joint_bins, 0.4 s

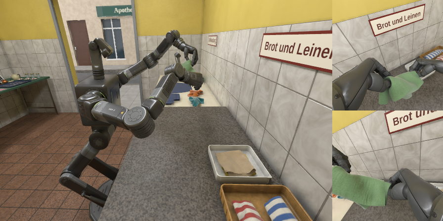R joints 90 40 -60 100 -110 58 -95, 566 -49 360, 14 79 -60, 99 -12 7, 0, tips 13 45 124, 21 53 126, 3 52 126, -13 47 121, -28 49 109. L joints 116 28 -72 74 92 -75 46, 562 55 452, 3 -43 -90, -97 20 -13, 0, tips 14 -38 125, 22 -51 126, 3 -53 126, -13 -47 122, -27 -49 109. Torso joints 292. Base. Camera 376 -971 604, 2 91 -41, 100 -3 -3

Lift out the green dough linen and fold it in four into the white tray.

150 119 116 120 126 158 106 0 128 128 128 128 128 128 128 128 128 128 128 128 128 128 128 107 149 135 152 130 147 137 1 128 128 128 128 128 128 128 128 128 128 128 128 128 128 128 128 128 128 128
